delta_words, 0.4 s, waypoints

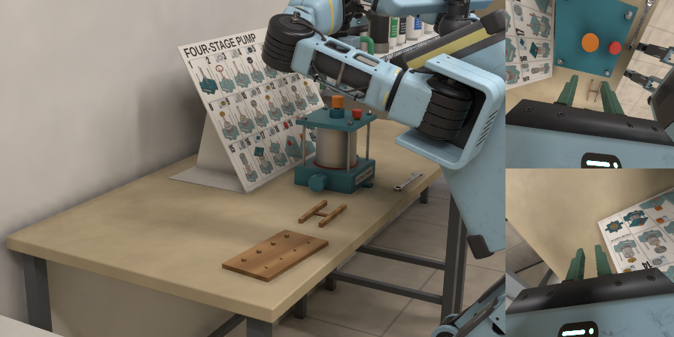R 294 378 2314, 0 100 -1, -67 0 -75, 20. L 196 372 1852, -1 100 0, 87 1 -49, 42. Base. Camera 638, 0 30 95, 100 0 0

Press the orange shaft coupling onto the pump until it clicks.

R right 0 tipaway 0 L left 27 up 12 near 92 tipaway 0 B500500500
